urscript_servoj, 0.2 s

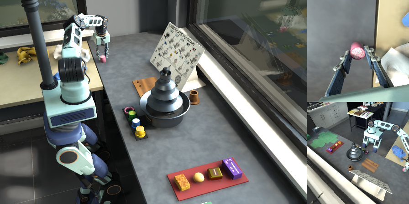R joints -80 78 -40 46 -128 -60 128, 304 663 803, -2 16 -99, -99 -14 0, 39. Torso joints 372. Base. Camera -76 -1336 1971, 28 74 -62, 94 -35 0
servoj([-1.3998, 1.3662, -0.7037, 0.8023, -2.2418, -1.0534, 2.2407])
rq_move(183)
set_torso([0.372])
set_base([0.000, 0.000, 0.0000])

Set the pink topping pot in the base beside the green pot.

servoj([-1.4126, 1.3290, -0.7074, 0.8526, -2.2419, -1.0523, 2.2204])
rq_move(190)
set_base([0.000, 0.000, 0.0004])
